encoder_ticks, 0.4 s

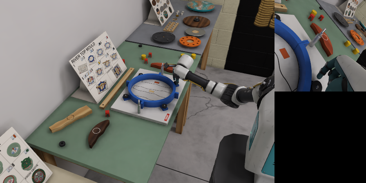R joints 25 41 71 8 -75 52, 483 -620 59, 0 0 -100, 46 -89 0, 20, tips 14 23 124, 19 70 126, 7 45 64, -10 43 56, -22 41 51. Torso joints 371. Base. Camera 203 648 970, 31 -72 -61, -92 -39 -1
2330,2511,2861,2144,1193,2643,20,14,23,124,19,70,126,7,45,64,-10,43,56,-22,41,51,371,0,0,2048

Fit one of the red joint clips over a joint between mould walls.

2346,2535,2900,2165,1138,2634,22,15,21,124,16,73,126,7,44,73,-10,39,64,-21,39,58,371,0,0,2048
